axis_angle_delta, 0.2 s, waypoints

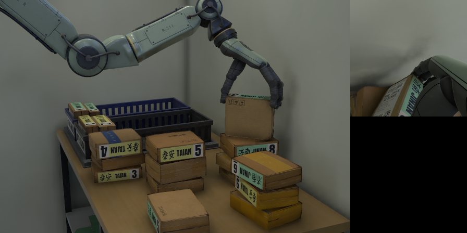R 738 -247 216, -13 -11 -99, 63 -78 1, 115, tips 20 -14 146, 27 131 145, 5 129 149, -16 126 145. Base. Camera -22 -1221 521, 46 84 -27, 88 -48 -1

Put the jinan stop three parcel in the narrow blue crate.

position: -0.3 1.0 0.8; rotation: 0.00 0.00 1.00 2.3; gripper: 11.0; thumb: -0.1 1.2 0.2; index: 0.0 -0.7 0.2; middle: 0.0 -1.0 0.1; ring: 0.0 0.0 0.0
base: 0.0 0.0 0.0
